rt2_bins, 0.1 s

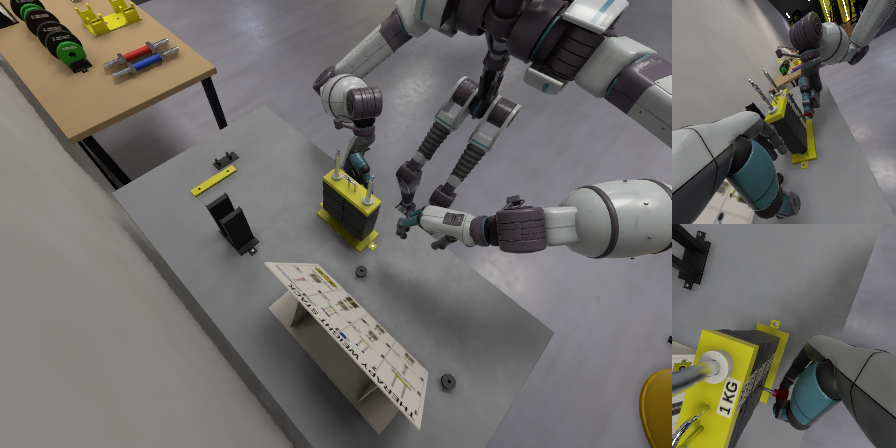R 604 -13 115, 32 82 -48, -1 -51 -86, 7, tips 22 39 153, 24 76 155, 9 55 78. L 647 213 170, 5 -16 -99, -33 93 -17, 66, tips 22 -15 153, 30 -101 154, 5 -102 155. Base. Camera 1088 296 881, -38 -33 -87, -70 72 3

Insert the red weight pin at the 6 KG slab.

0 134 128 128 128 128 128 255 128 128 128 128 128 128 128 128 128 128 128 128 128 128 128 113 128 128 128 128 128 128 128 128 128 128 128 128
